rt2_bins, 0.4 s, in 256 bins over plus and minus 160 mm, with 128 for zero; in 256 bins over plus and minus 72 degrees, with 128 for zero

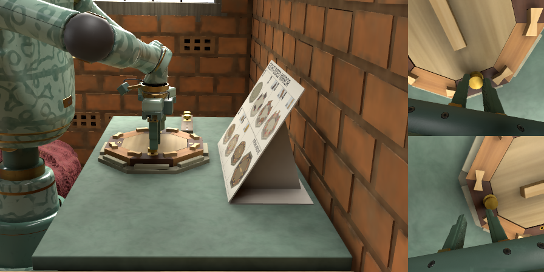R 407 -79 902, 0 0 -100, -6 100 0, 36. L 364 153 879, 0 0 -100, -89 46 0, 24. Base. Camera 650 -1239 1284, -10 95 -29, 99 11 2

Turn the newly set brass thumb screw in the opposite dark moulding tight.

0 128 128 128 128 128 212 172 128 128 128 128 128 43 223 128 128 128
